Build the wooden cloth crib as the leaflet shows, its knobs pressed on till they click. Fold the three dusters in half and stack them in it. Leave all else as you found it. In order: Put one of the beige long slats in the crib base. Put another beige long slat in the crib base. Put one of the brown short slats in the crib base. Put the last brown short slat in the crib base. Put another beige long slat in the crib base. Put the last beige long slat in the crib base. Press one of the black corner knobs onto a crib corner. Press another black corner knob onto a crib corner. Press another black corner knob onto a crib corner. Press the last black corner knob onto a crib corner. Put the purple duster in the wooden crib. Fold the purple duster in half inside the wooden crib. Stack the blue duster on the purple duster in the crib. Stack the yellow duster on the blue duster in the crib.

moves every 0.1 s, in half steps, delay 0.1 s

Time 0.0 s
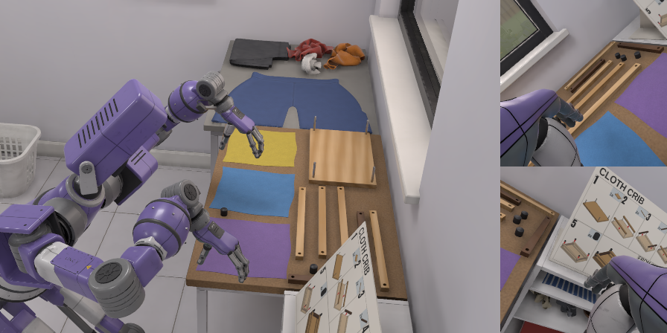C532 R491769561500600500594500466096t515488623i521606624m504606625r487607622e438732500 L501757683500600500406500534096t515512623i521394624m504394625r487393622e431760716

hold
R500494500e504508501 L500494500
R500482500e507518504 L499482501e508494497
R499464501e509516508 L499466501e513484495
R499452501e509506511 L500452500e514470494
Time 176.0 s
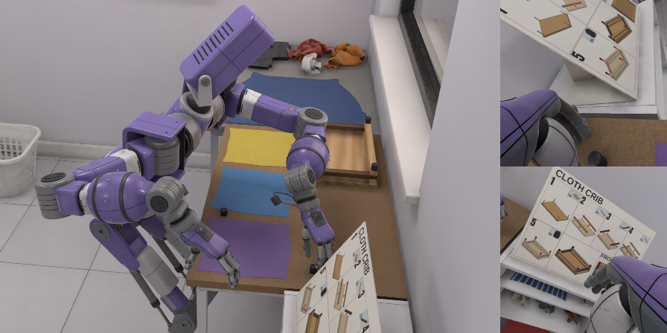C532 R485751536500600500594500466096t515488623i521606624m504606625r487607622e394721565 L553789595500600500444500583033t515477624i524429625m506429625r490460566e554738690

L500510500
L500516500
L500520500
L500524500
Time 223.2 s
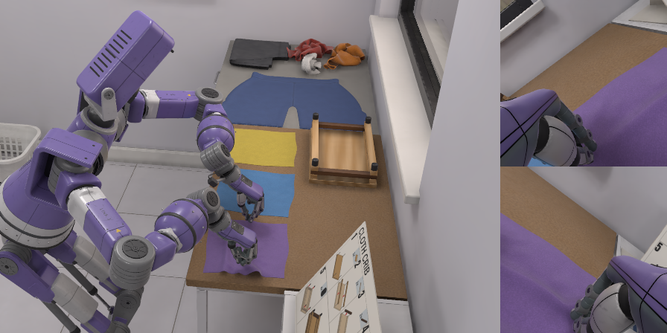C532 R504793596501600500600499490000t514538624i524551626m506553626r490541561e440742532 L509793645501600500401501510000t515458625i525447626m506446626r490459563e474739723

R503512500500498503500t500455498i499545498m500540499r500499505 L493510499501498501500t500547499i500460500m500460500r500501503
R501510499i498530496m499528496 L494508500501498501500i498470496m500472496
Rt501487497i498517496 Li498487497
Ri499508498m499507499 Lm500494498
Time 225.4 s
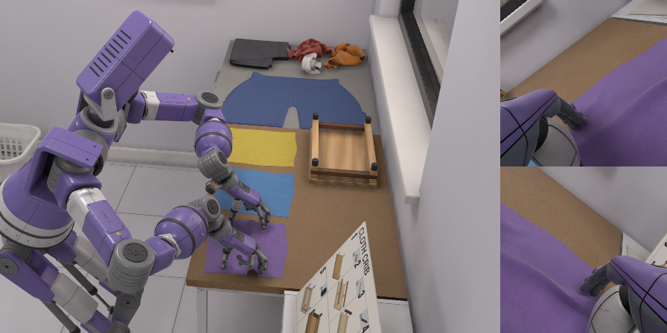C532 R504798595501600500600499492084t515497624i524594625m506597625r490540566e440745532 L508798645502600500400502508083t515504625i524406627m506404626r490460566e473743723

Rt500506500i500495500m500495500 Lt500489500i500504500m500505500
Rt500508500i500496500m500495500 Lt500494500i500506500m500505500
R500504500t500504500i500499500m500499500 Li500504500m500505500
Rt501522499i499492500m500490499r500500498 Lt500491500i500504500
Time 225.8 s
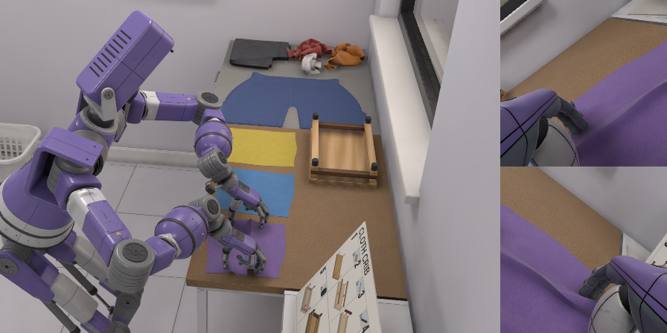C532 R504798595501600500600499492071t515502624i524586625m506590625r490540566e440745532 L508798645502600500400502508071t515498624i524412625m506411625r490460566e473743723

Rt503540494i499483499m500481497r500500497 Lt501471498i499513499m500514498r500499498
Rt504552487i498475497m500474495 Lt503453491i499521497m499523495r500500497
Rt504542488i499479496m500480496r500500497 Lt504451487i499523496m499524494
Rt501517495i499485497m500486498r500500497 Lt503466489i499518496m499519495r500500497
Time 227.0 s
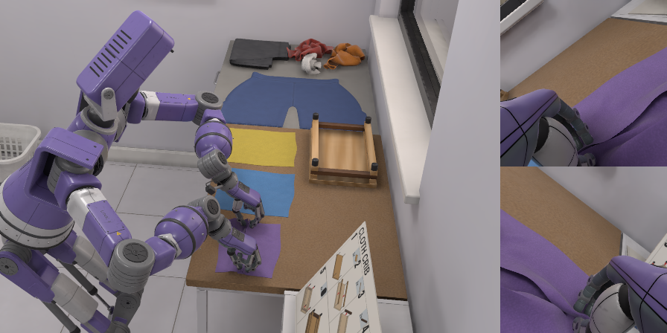C532 R504798595502600500600498492007t516539622i523559624m506561624r490541558e440745532 L508799645502600500400502508010t516465622i523440624m506439624r490459557e473743723

R500500500t499485503i501511502m500510502r500500504 L499498499t500512502i501490502m501490502r500500504
Rt499476502i501520501m500518502r500499506 Lt499520502i501481501m500482501r500501505
Rt499475501i500520500m500519501 Lt499521502i500479501m500481501r500501506
R497498500t500478500m500513500r500499504 L503496500t500517500i500483499m500484500r500501505
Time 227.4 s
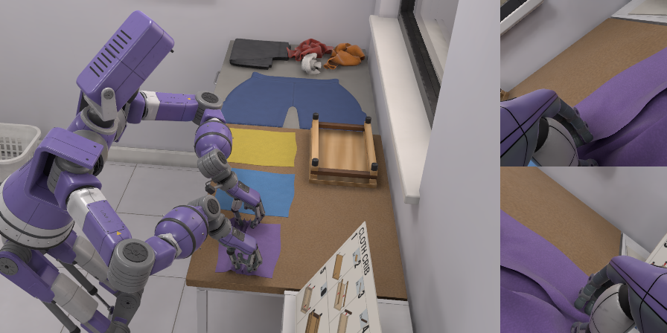C532 R504798595502600500600498492025t515530624i524569626m506570625r490541562e440745532 L508798645502600500400502508028t515474624i524432626m506431625r490459561e473743723

R497492500500502500500t500482500i500506500m500507500 L500490500501500501500t500514500i500492500m500493500
R501482499t500487499m500502500 L503480500i500498500m500498500
R506474500500502500500t500496500 L504470498500502503500t500501500i500501500m500501500
R508474500500502503500t500504500 L511470500t500497500
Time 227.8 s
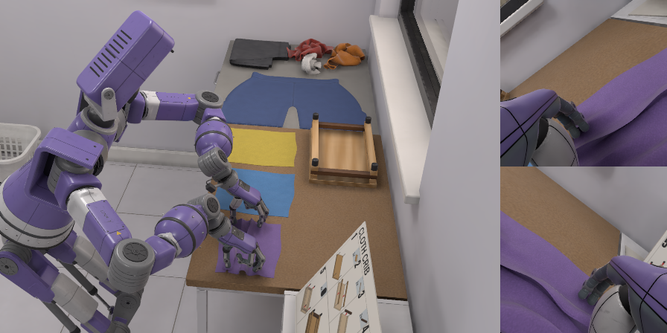C532 R504796595501600500600499491061t515506624i524582625m506583625r490540566e440744532 L508796645501600500400501508061t515492624i524416626m506417625r490460566e473742723

R511478500t500506501 L518476498t500496500e506480497
R518482498 L527486498501498501500t500497500
R525490497 L534492496
R530496495500498500500t500501500 L535498495
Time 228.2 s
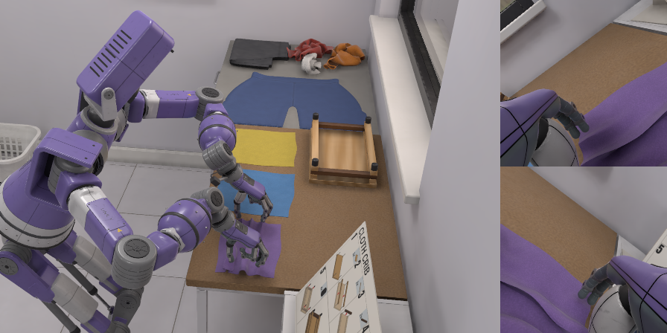C532 R506792595500600500600500490058t515510624i524582626m506583625r490540566e442742533 L511791645500600500400500509057t515490624i524418625m506417625r490460566e474738722

R531496497 L538498495
R532496495e513490507 L538498495499498499500
R534498496 L538498495
R528500497500498500500 L534498496
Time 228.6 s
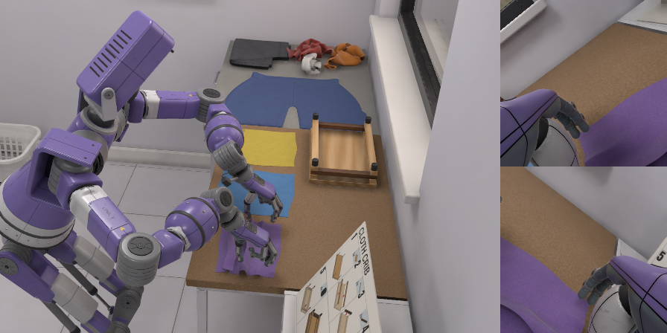C532 R513791594500600500600500491057t515511624i524582626m506583625r490540566e444741534 L519791644500600500400500508056t515489624i524418625m506417625r490460566e476738720

R523498497 L527498498
R516498498 L517498497
L507500498
hold
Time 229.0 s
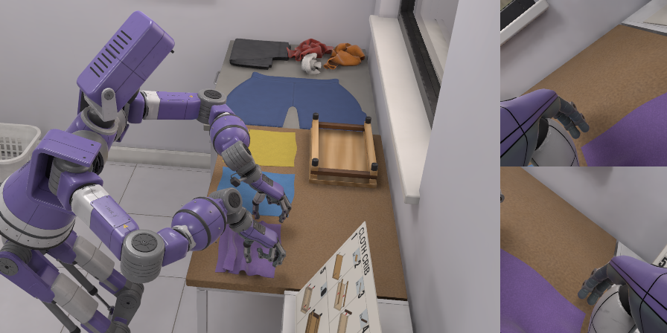C532 R518791594500600500600500492057t515511624i524582626m506583625r490540566e446741536 L524790643500600500400500508056t515489624i524418625m506417625r490460566e476738718

hold
hold
R501504499t500505500i500495500m500495500 L501504501t500495500i500505500m500505500
R504508498 L504508501e500496500
R508514500t500501500i500499500m500499500 L508514500t500499500i500501500m500501500
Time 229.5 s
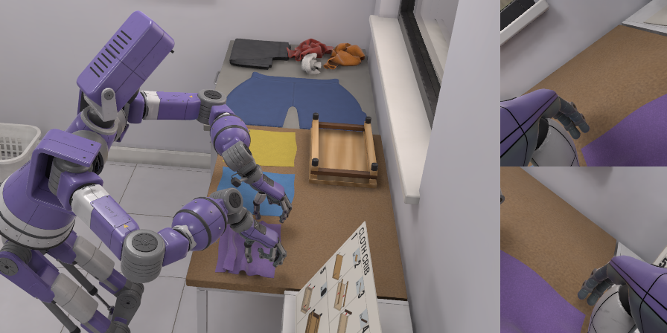C532 R518791594500600500600500492052t515513624i524580626m506580625r490540566e446741536 L525791643500600500400500508052t515487624i524420625m506420625r490460566e476738718

R510518498t500511499i499495499m500495499r500500499 L511516500t500489499i499505500m500505499r500500499
R508520500t500501500i500499500m500499500r500500501 L508522500t500499500i500501500m500501500r500500501
R508520500t500509499i500494499m500495499r500500499 L508522500t500491499i500505500m500506499r500500499
R506520500t500496500i500501500m500501500r500500501 L506522500t500504500i500499500m500499500r500500501
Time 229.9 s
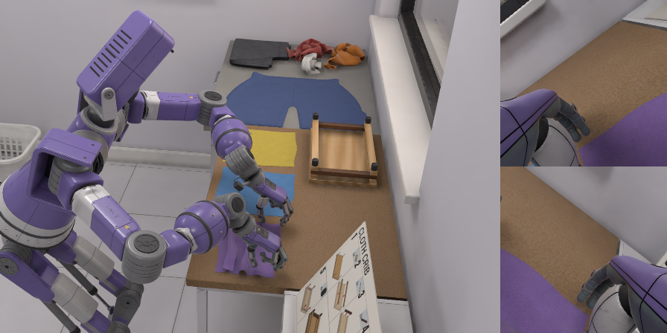C532 R520794594500600500600500492042t515519624i523576625m506577625r490540566e446742537 L527794643500600500400500508042t515481624i523424625m506423625r490460566e476739717

R503520500t500497500i500501500 L503520500t500503500i500499500
R500518500 L500518500
R500512500 L500512500
R500508500500502500500 L500508500
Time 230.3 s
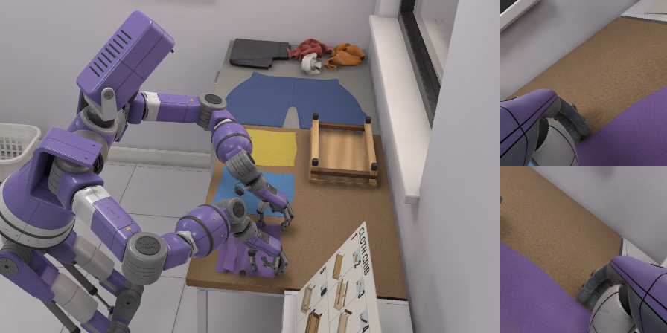C532 R520798594500600500600500492045t515517624i524577625m506577625r490540566e447744538 L527798643500600500400500508045t515483624i523423625m506423625r490460566e476741716

L500504500
hold
hold
Rt500505500i500495500m500496500 Lt500495500i500505500m500504500
hold
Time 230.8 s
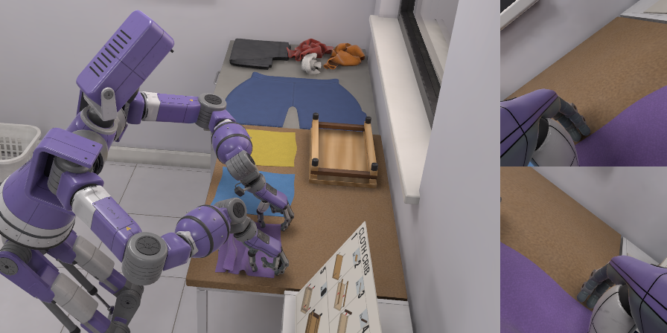C532 R520798594500600500600500491046t515517624i524577625m506577625r490540566e447744538 L527798643500600500400500508045t515483624i524423625m506423625r490460566e476741716

Rm500496500 Li500505500m500504500
Rt501505500i500496500m500496500 Li500505500m500504500
Ri500496500m500496500 Lt500495500i500505500m500504500
Ri500496500m500496500 Li500505500m500504500
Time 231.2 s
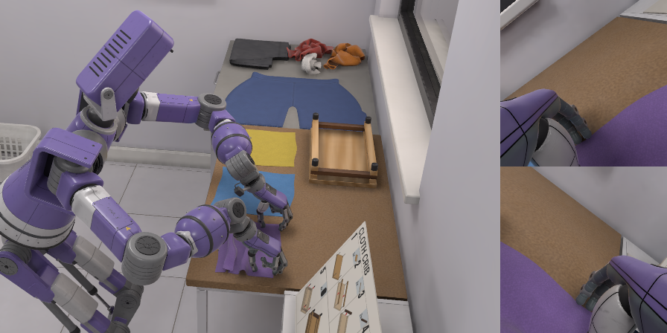C532 R520798594500600500600500491039t514518624i524571625m506572625r490540566e447744538 L527798643500600500400500508038t514482624i524429625m506428625r490460566e476741716

Rt501506500i500496500m500496500 Li500505500m500504500
Ri500496500m500496500 Lt501499500i500505500m500504500
Rt501501500i500496500m500496500 Li500505500m500504500
Ri500495500m500496500 Li500505500m500504500
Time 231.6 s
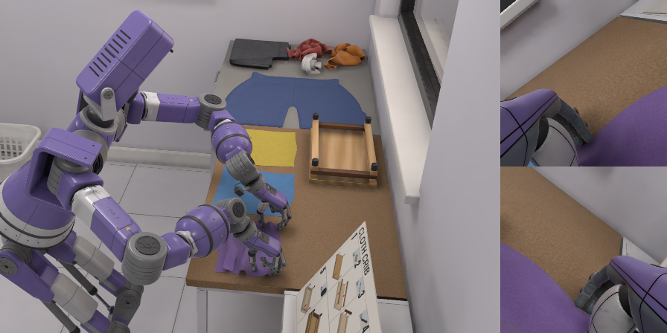C532 R520798594500600500600500492033t514518625i524566625m506567625r490540566e447744538 L527798643500600500400500508032t514482625i524435625m506433625r490460566e476741716

Ri500495500m500496500 Li500505500m500504500
Ri500495500m500496501 Li500505500m500504500
Ri500495500m500496501 Li500506500m500504500
Ri500495500m500495500 Li500506500m500504501
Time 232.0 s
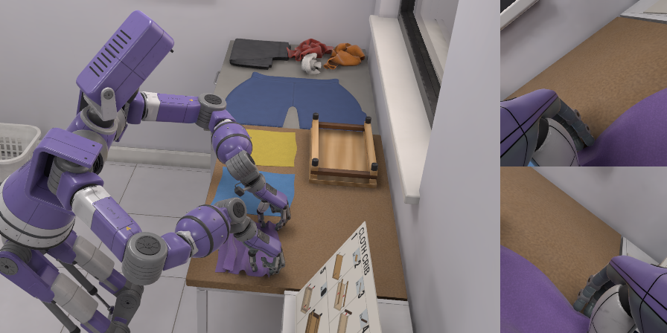C532 R520798594500600500600500491030t514517625i524561626m506562625r490540566e447744538 L527798643500600500400500508028t515482625i524441626m506438625r490460566e476741716

Ri500494500m500494500 Li500507500m500504501
Ri500494500m500494500 Li500508499m500505500
Ri500494500m500494500 Li500508499m500506500
Ri500493499m500494499 Li499508498m500506499
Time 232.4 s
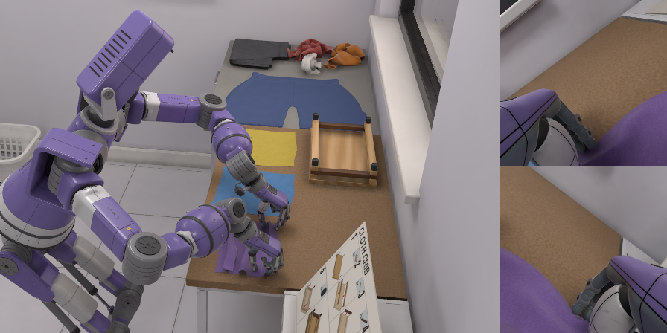C532 R521798594500600500600500491024t515517625i524556626m506557626r490540566e447744538 L528798643500600500400500507022t515481625i525446626m506443626r490460566e476741716

R497506500500500500500i499492498m500493499 Lm500506500
Ri499492498m500494500 Lm500506500
Rm500495500 Lm500505500
Rt501506500i499500500m500499500 Lt500495500m500502499
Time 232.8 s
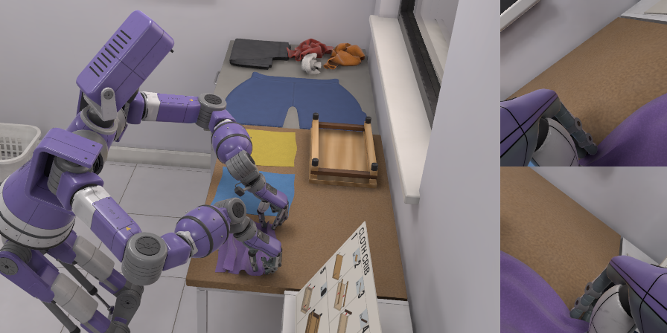C532 R520798594500600500600500492016t515519624i524549625m506550626r490540566e447744538 L528798643500600500400500507015t515481624i523453625m506448626r490460566e476741716

Rt501512499i499498499m500498498r500500498 Lt500490499i499502499m499504498r500500499
Rt501515498i499496499m500497498r500500497 Lt501486498i499504498m499505497r500500497
Rt501515498i500497499m500496498 Lt501487498
Rt501512498m499495499r500500497 Lr500500497
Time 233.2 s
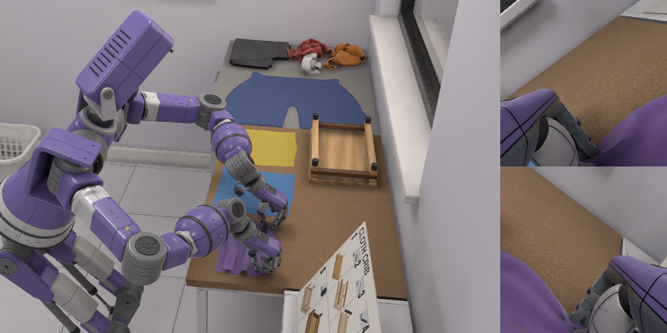C532 R520798594500600500600500492006t514525624i523544624m506547624r490540564e447744538 L527798643500600500400500508004t515474624i522456623m506453624r490459564e476741716

Rt501511498i499498499r500500497 Lt501493499m500502500r500500497
hold
Rt501510498r500500497 Lr500500497
Lt500493499m500501500r500500497
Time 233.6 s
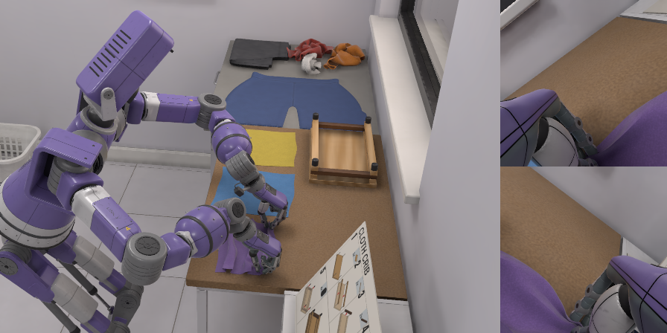C532 R520798594500600500600500492003t514528624i523545624m506545625r490540561e447744538 L527798643500600500400500508000t515471624i523456623m506455624r490459561e476741716

Rr500501497
R501502499t502513497i499495498m500496498 L503500500t501489497i499503499m500503498r500499497
R501496499t502514496i498494498m500495497r500501498 L501494501t501487497m500504498
R501486499500500497500r500501498 L501486501500502497500t501488496i498504498
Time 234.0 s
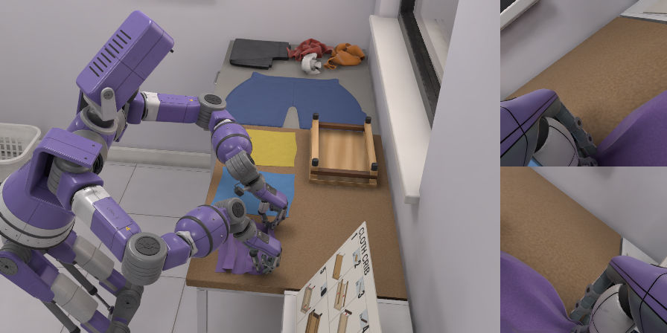C532 R520798594500600500600500492001t514529624i524546624m506545625r490541558e447744538 L527798643500600500400500508000t515469624i523456624m506456623r490459558e476741716

R500476500t502514496 L499474501r500499499
R500466500498500496500r500501499 L496464502500502494500t501487496m499504498
R500456500500500494500r500501499 L494456500500502494500r499499499e500476511
R500448500498502493500 L496450502500502492500e502472510
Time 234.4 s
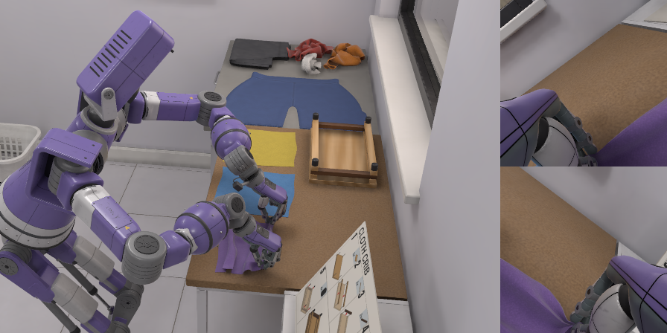C532 R521793594503600500600497492000t514531623i523544624m507545624r490542556e446743537 L527793644503600500400503509000t516468623i523455624m506457623r490458556e476739717

R500442500498502490500e500474492 L497442500498500490500e500472511
R500432500497502486500e498470490 L497434500498500487500r500499500e499474510
R500424500498500482500 L499426499500502483500e499472510
R500422500498500482500 L499420501500502480500e499466510
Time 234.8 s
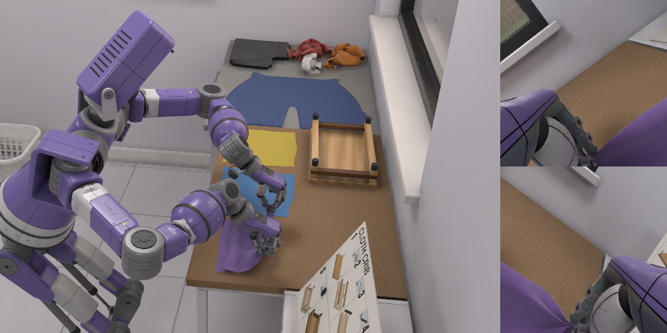C532 R521780593511599498599489490000t514531623i523544624m507545624r490543555e446738535 L527780643511599499401511509000t516468623i523454624m506457623r489457556e476734720

R500420500498500482500 L500420500497502480500
R500418500498502482500 L501418501497500480500
R500420500498502482500 L500422500498500482500
R500422500498502482500 L500422500498502482500
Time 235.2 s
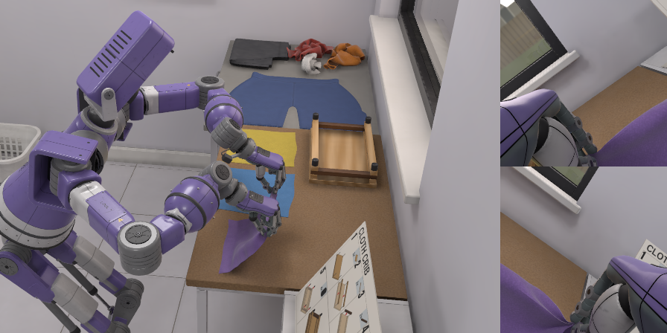C532 R521763594524597497596476490000t514531623i523544624m507545624r490543555e445733534 L527764644525597497404525510000t516468623i523454624m506456623r489456556e476728722

R500422500497500480500e497472494 L501420499498502482500e497466506
R503422500497500480500e498468496 L503420500498500482500e497464503
R503420500498500482500 L503418500498500482500e497466503
R504426498500500483500 L503426500500500483500e497470503
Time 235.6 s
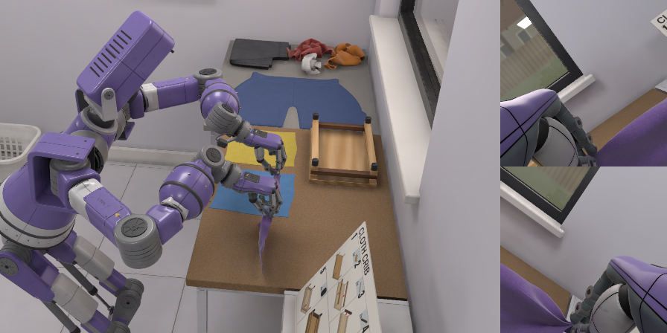C532 R522747593537593495592462490000t514531623i523544624m507545624r490543555e445728533 L528747643537593496408537510000t516468623i523454624m506456623r489456556e475721723

R506432500498500484500 L506432500498500484500e497470500
R504438498498500487500 L504440498498500484500
R503446500498500487500 L504446498498500487500
R503454500500500489500 L503454500498500490500
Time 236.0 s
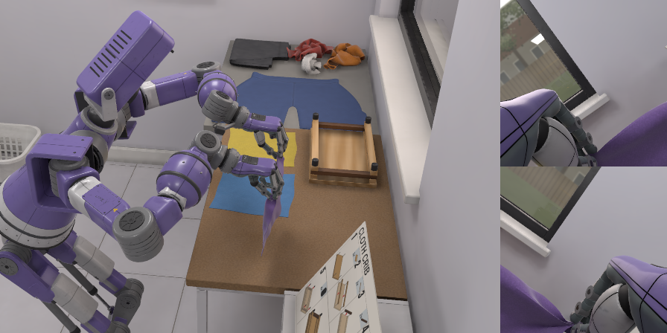C532 R523733593547588495588453490000t514531623i523544624m507545624r490543555e445723533 L529733643547588495413547510000t516468623i523454624m506456623r489456556e475715723

R501462501500500492500 L503462500500500492500
R503470500498500493500 L503472500500500494500
R503478500 L501478499500500494500
R501488499500500497500 L500486500
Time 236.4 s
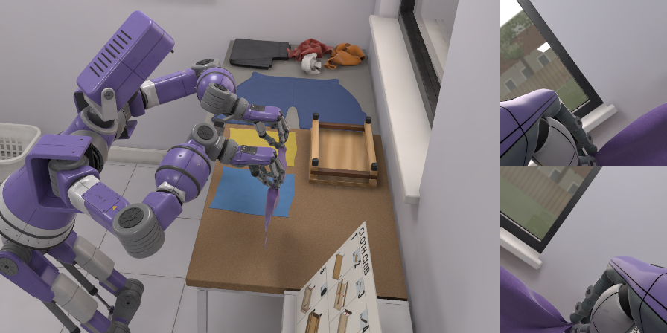C532 R524726593552585494585448491000t514531623i523544624m507545624r490543555e445721533 L530726643551586494415552510000t516468623i523454624m506456624r489456556e475713722

R500494500
hold
hold
hold
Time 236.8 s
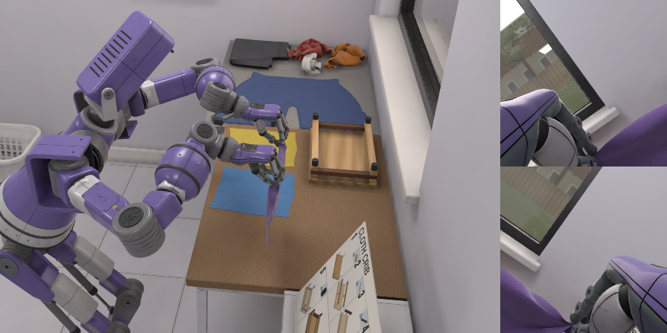C532 R524724593553585494584447491000t514531623i523544624m507545624r490543555e445720533 L530724643553585494416553510000t516468623i523454624m506456624r489456556e474712722

hold
hold
hold
hold
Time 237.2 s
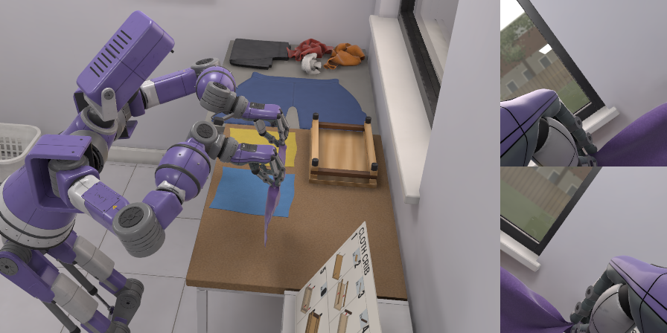C532 R524724593553585494584447491000t514531623i523544624m507545624r490543555e445720533 L530724643553585494416553510000t516468623i523454624m506456624r489456556e474712722

hold
hold
hold
hold
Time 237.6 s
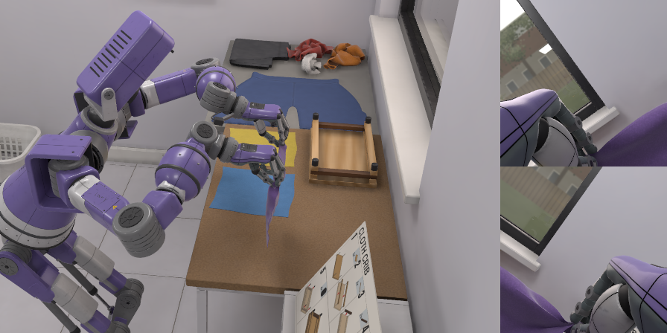C532 R524725593553585494584447491000t514531623i523544624m507545624r490543555e445720533 L530725643553585494416553510000t516468623i523454624m506456624r489456556e474712722

hold
hold
hold
hold
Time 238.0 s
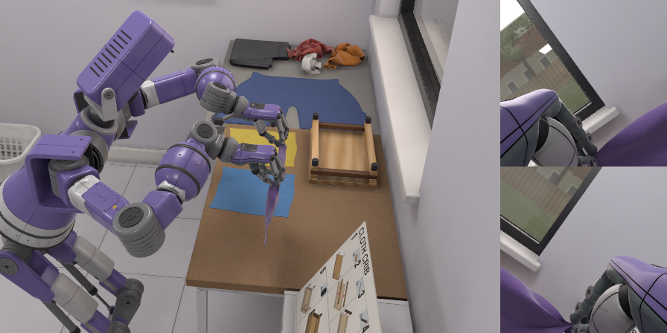C532 R524725593553585494584447491000t514531623i523544624m507545624r490543555e445720533 L530725643553585494416553510000t516468623i523454624m506456624r489456556e474712722

hold
hold
hold
hold
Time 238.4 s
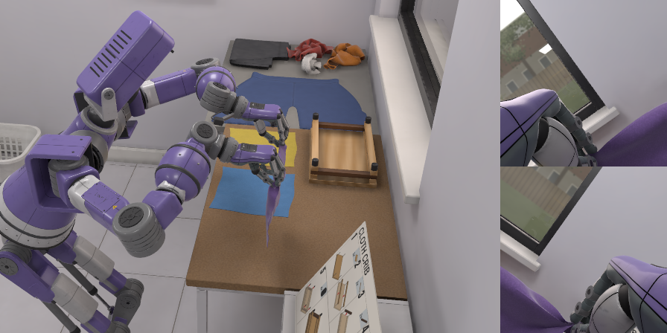C532 R524725593553585494584447491000t514531623i523544624m507545624r490543555e445720533 L530725643553585494416553510000t516468623i523454624m506456624r489456556e474712722

hold
hold
hold
hold
R502498507 L502496507
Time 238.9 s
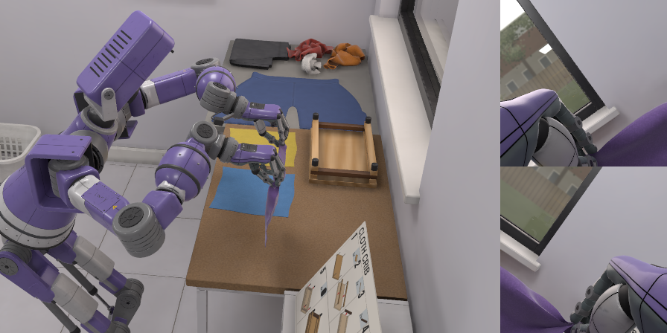C532 R524725593553585494584447491000t514531623i523544624m507545624r490543555e445720533 L530725643553585494416553510000t516468623i523454624m506456624r489456556e474712722

R502494516 L503494517
R502490527499500499500 L503490528499500499500
R504488537 L504488534
R505484547500500497500e530484532 L505484544500500497500e477496539
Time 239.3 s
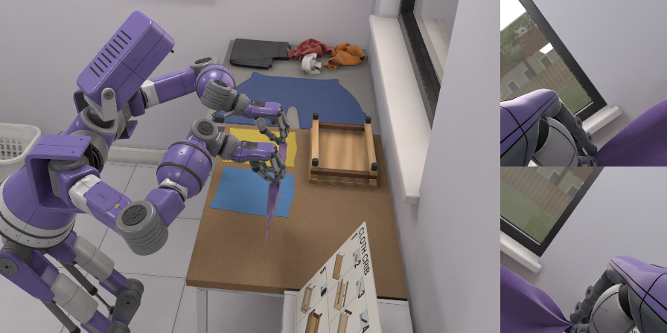C532 R524724596553585494584447491000t514531623i523544624m507545624r490543555e448720535 L530723646553585494416553510000t516468623i523454624m506456624r489456556e473713725

R507482554500500497500e533480538 L505482552500500497500e473498543
R507480556500500497500 L505482558500500497500e470498543
R507480556500500497500 L507482556e470502543
R507486548500500497500 L507484548499500499500e472504537
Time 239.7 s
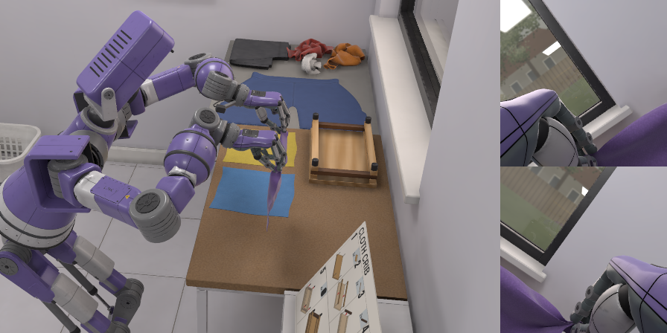C532 R526720606554584494583445491000t514531623i523544624m507545624r490543555e454716543 L531720656554584494417555509000t516468623i523454624m506456624r489456556e468712733

R504486540 L505486541499500499500e477504530
R503490528 L503490531e481500523
R503490523 L502492521500500497500
L502498510
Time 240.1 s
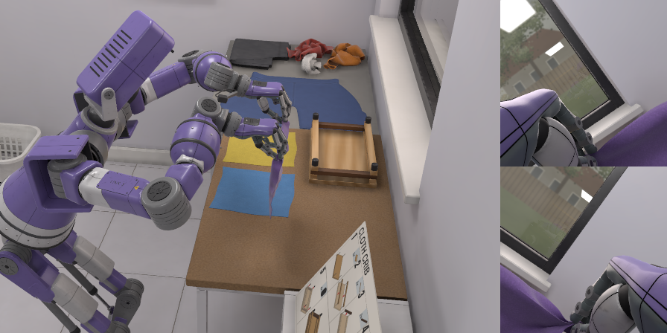C532 R527717615555583494582444491000t514531623i523544624m507545624r490543555e459713550 L532717665555583493417556509000t516468623i523454624m506456624r489456556e463713740

R500498503
L500500500
hold
hold
hold
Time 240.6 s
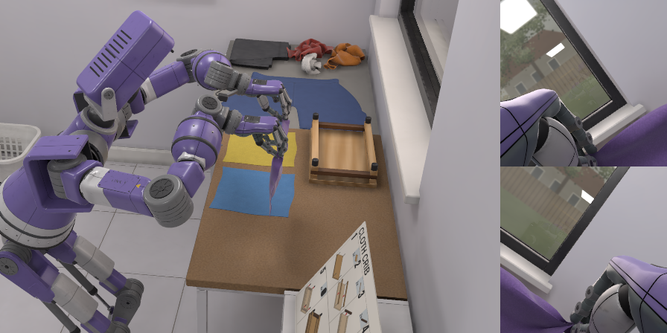C532 R527717616555583494583444491000t514531623i523544624m507545624r490543555e460713551 L532717666556583493418556509000t516468623i523454624m506456624r489456556e462713741

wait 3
B500501500
B501504500
B502507500
B503510500
B504513500
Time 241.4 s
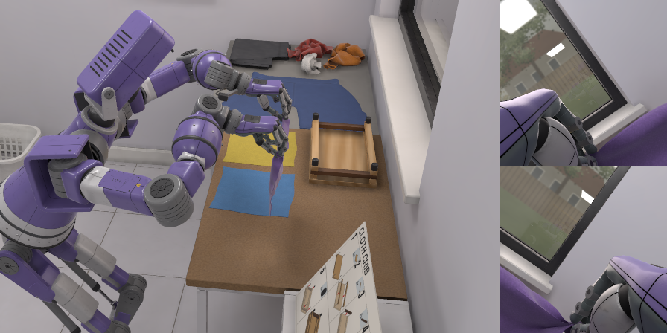C532 R527717617555583494583444491000t514531623i523544624m507545624r490543555e461713553 L533717667556583494418556509000t516468623i523454624m506456624r489456556e463713742

B505516500
B505519500
B506522500
B507526500
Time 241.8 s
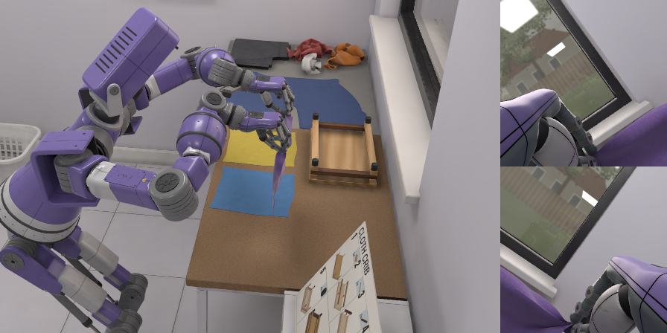C532 R530717623555583494583444491000t514531623i523544624m507545624r490543555e463713559 L535717673556583494418556509000t516468623i523454624m506456624r489456556e465713748

B508528500
B508530500
B509532500
B509534500
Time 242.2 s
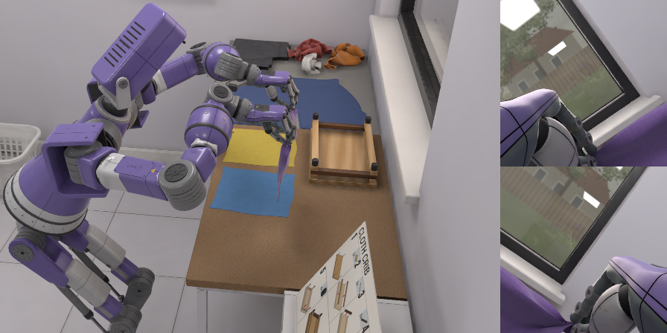C532 R534717634555583494583444491000t514531623i523544624m507545624r490543555e467713569 L540717684556583494418556509000t516468623i523454624m506456624r489456556e469713758

B510535500
B510538500
B511539500
B511540500
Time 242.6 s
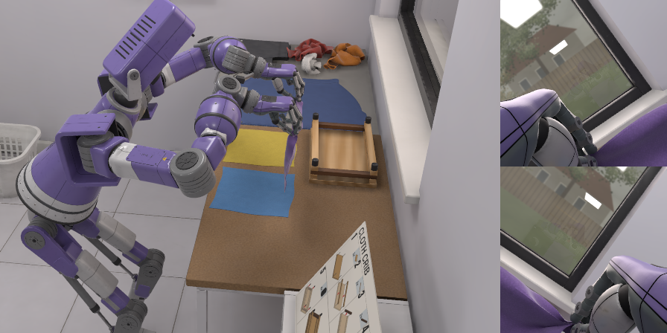C532 R540717648555583494583444491000t514531623i523544624m507545624r490543555e473713583 L545717698556583494418556509000t516468623i523454624m506456624r489456556e475713773

B511541500
B511542500
B512542500
B512542500
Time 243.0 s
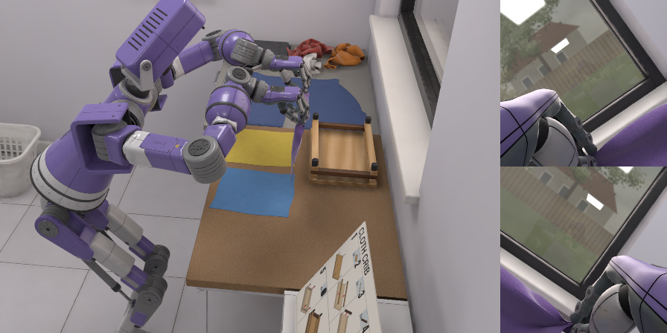C532 R546717664555583494583444491000t514531623i523544624m507545624r490543555e479713599 L551717714556583494418556509000t516468623i523454624m506456624r489456556e481713789

B512542500
B512541500
B511541500
B511541500
